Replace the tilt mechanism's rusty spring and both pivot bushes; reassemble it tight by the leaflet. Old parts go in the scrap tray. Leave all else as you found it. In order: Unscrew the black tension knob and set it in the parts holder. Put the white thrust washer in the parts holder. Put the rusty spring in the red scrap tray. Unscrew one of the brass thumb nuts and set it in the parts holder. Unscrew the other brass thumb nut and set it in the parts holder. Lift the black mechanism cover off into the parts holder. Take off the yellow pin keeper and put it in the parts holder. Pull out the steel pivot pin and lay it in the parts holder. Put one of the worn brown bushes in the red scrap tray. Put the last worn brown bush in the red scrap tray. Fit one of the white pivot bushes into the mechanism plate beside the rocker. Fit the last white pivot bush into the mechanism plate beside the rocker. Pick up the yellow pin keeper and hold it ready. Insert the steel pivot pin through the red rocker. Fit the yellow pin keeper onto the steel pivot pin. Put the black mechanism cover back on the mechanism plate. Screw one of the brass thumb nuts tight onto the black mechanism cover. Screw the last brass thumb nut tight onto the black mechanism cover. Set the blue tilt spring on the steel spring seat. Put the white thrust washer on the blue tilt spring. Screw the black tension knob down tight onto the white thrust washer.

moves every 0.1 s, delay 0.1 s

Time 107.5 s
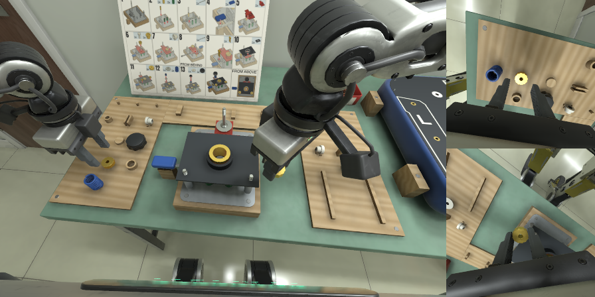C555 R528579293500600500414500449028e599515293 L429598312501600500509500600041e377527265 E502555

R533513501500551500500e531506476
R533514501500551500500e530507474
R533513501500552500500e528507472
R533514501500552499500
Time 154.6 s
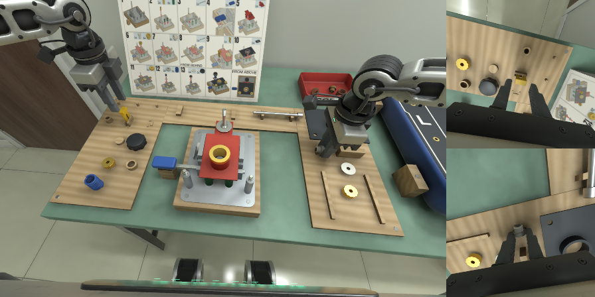C555 R566608323500600500510500600022e617529277 L431592349500600500509500600034e393526289 E502555

R499488500 L501504501
R493480499 L501510500
R485474497 L500515500
R471473494 L500516500500499499500
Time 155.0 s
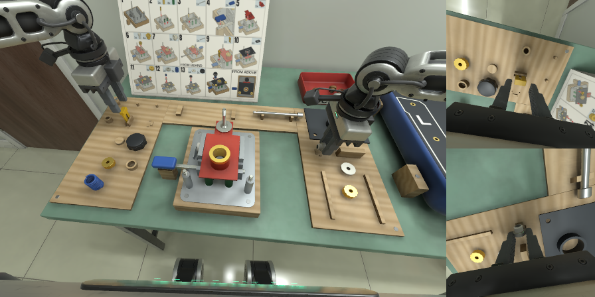C555 R564602322500600500510500600022e616526277 L431595349500600500509500600034e393527289 E502555

R458475492 L500513500
R449477490500499500500e476485526 L500508500500500500500
R444479489 L500503500500500500466
R442481488
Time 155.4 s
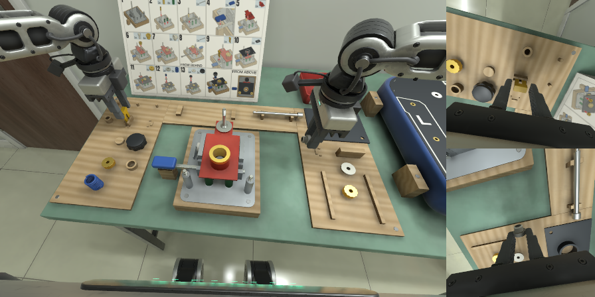C555 R546591318501600500509500600022e606520288 L431599349501600500509500600034e394529290 E502555

R444483488
R453492491
R463503493
R478516495
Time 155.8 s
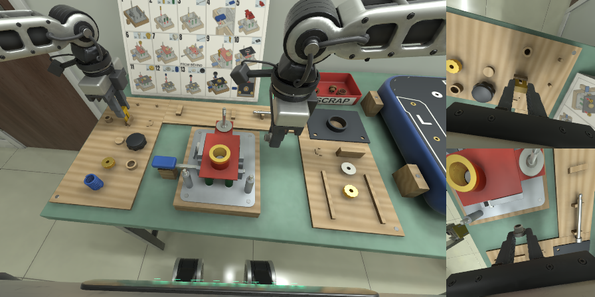C555 R524586314501600500509500600022e591519298 L431599349501600500508500600023e394529290 E502555

R490524498
R497523499
R499516500
R500508500
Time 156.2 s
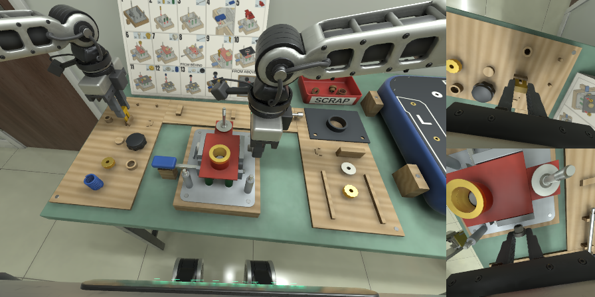C555 R519594313500600500509500600022e588523300 L431599349501600500508500600023e394529289 E502555

hold
hold
R500500501
R499500501
R498501500
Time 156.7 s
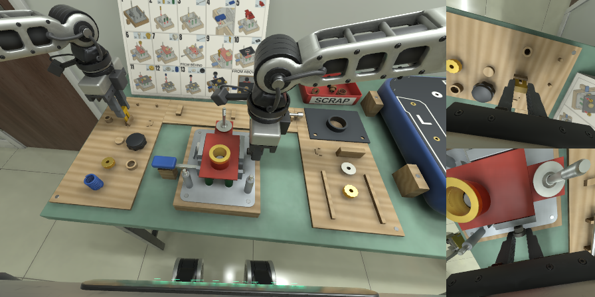C555 R519596313500600500509500600022e588524300 L431599349501600500508500600023e394529290 E502555

R497501500500500501500
R494500501e495497502
R492500501
R489500501500500501500
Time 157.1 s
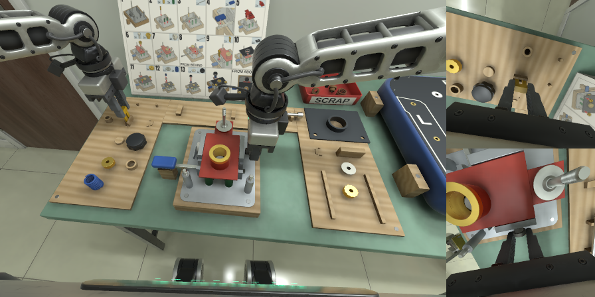C555 R517596313499600500509500600022e586523301 L431599349501600500508500600023e394529289 E502555

R488500501500501502500
R487500501500500503500
R487500501
hold
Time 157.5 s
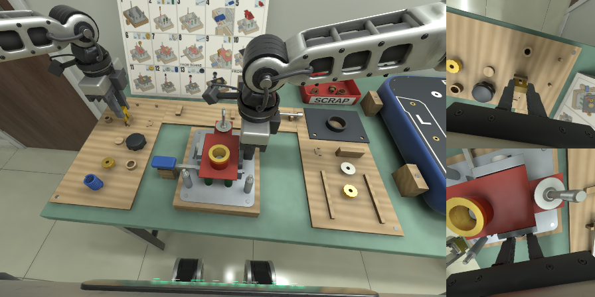C555 R515596314500600500509500600022e583523302 L431599349501600500508500600023e393529290 E502555

R489500501
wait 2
R492500501
R495500500501500502500
R498500500
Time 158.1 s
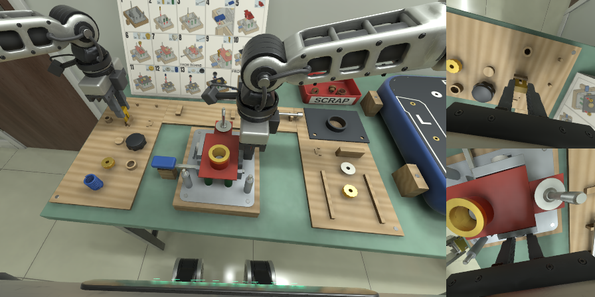C555 R515596313500600500509500600022e584523302 L431599349501600500508500600023e393529290 E502555

R501500500500500501500
R501500500 L499500500
R501500500500500500500
hold
hold
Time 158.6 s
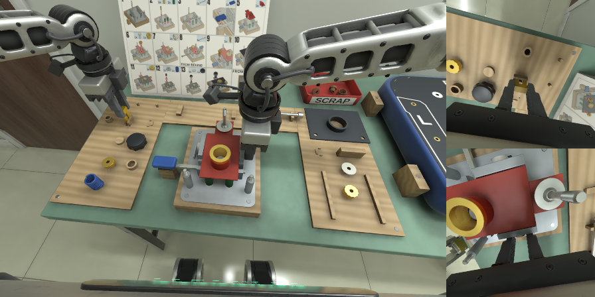C555 R515596313499600500509500600022e585524302 L431599349501600500508500600023e394529289 E502555

R501500500500500500513 L500495500
L500489500
L500482500
L500478500
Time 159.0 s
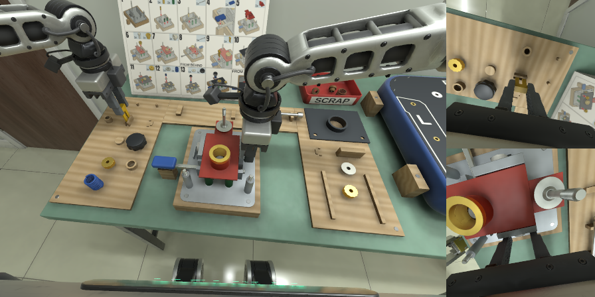C555 R515596313499600500509500600035e585524302 L431595349501600500508500600023e393527289 E502555

L500480500
R500499500 L500486500e500490499
R500495500 L500493500e501494501
R501489500
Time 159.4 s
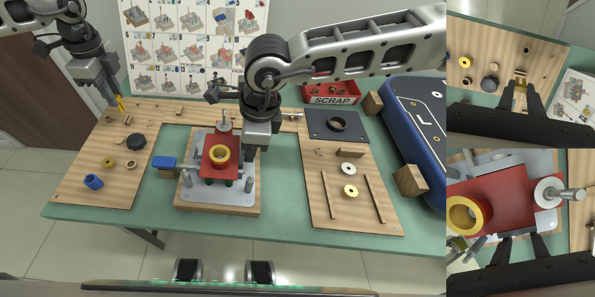C555 R516595313499600500509500600035e585523302 L431588349501600500508500600023e393524289 E502555

R502481502
R506476505
R514478513
R524487522
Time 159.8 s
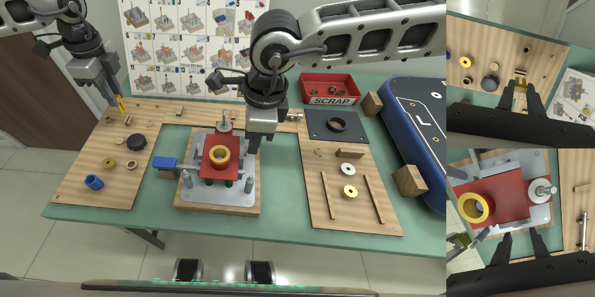C555 R519587316499600500509500600035e588519300 L431589349501600500508500600023e393524289 E502555

R533499531
R539508536
R542514538
R542516539
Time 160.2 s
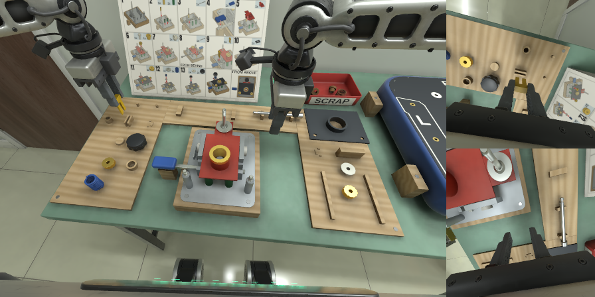C555 R534589331499600500509500600035e597522296 L431589349501600500508500600023e393524289 E502555

R542517539
R542517538
R538516534
R531515528
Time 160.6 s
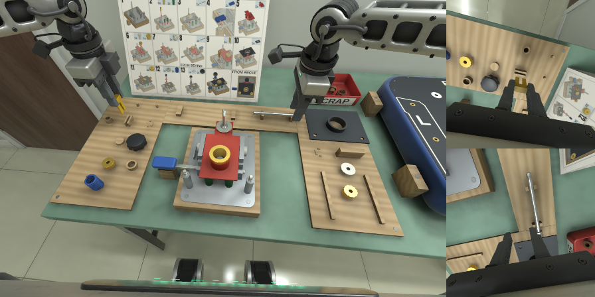C555 R552596347499600499509501600035e599527294 L431589349501600500508500600023e393524289 E502555

R520512519501499499500
R511509511
R504505505
hold
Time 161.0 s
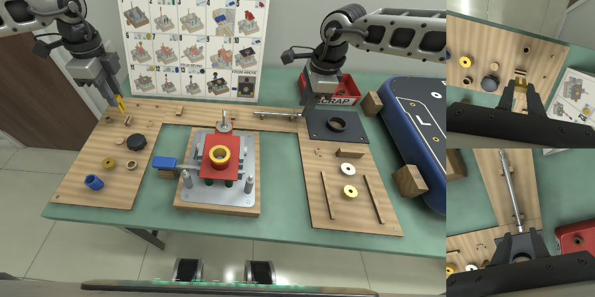C555 R558600352500600500509500600035e598529295 L431589349501600500508500600023e393524289 E502555

hold
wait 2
R500501500
R500503499
R500509499
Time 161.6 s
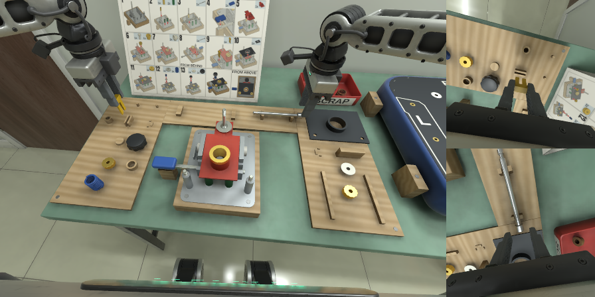C555 R558600352500600500509500600035e598529295 L431589349501600500508500600023e393524289 E502555

R500515499500501500500
R499516500
R500513500
R500508500
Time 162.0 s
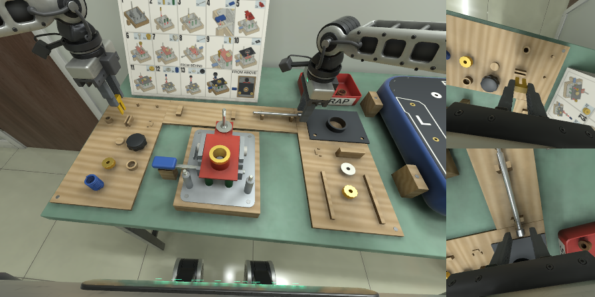C555 R558606352500600500509500600035e598532295 L431589349501600500508500600023e393524289 E502555

hold
hold
R500499500500500500465
hold
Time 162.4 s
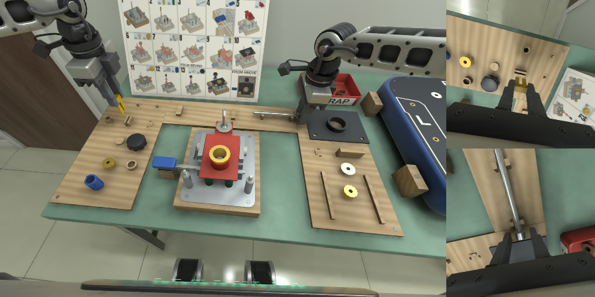C555 R558608352500600500509500600035e598533295 L431589349501600500508500600023e393524289 E502555

hold
hold
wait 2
R500495500e501494499
R500488499
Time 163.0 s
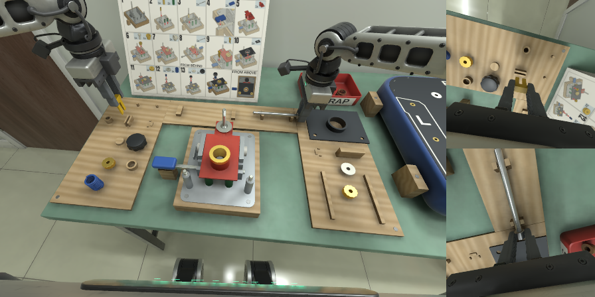C555 R558607352500600500509500600017e598532295 L431589349501600500508500600023e393524289 E502555

R499481493
R497479484
R495481470
R493487457
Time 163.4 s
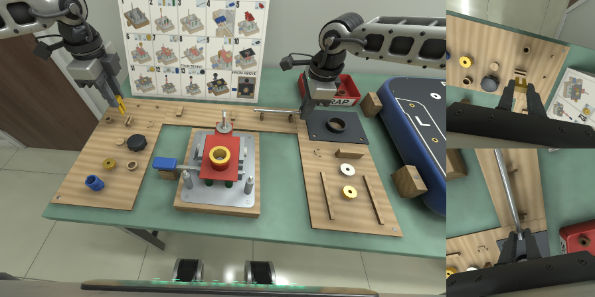C555 R557600347500600501509499600017e603528292 L431590349501600500508500600023e393525289 E502555

R492493447
R491497442
R491499443e519496480
R492500449e514496484
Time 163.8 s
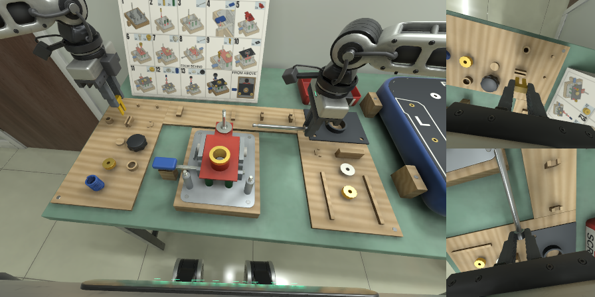C555 R553597325500600501509499600017e612526283 L431589349501600500508500600023e393525289 E502555

R494500462
R497500476
R498500488
hold
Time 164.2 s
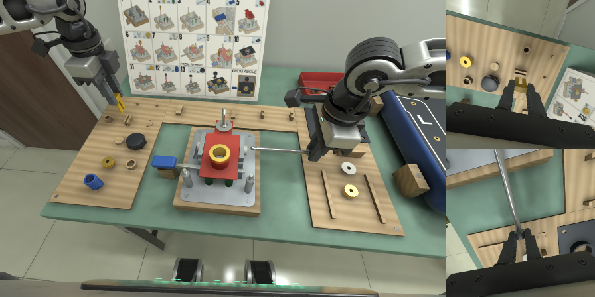C555 R551596310500600501509499600017e615524280 L431588349501600500508500600023e393524289 E502555

R500500500
hold
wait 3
R499500501500499500500
R496500501
